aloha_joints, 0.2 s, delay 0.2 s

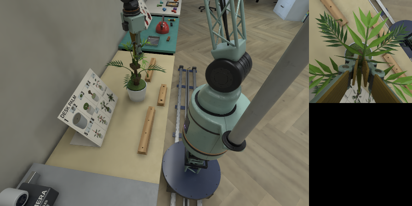R joints 31 23 129 -8 31 -69, 485 -305 1075, -6 -4 -100, -70 72 1, 11. Torso joints 193. Base. Camera 251 574 1583, 9 -68 -72, -99 -15 2
[0.549, 0.397, 2.243, -0.131, 0.538, -1.206, 0.06, 0.193, 0.000, 0.000, 0.000]

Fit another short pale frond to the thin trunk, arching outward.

[0.546, 0.398, 2.250, -0.148, 0.523, -1.190, 0.00, 0.193, 0.000, 0.000, 0.000]
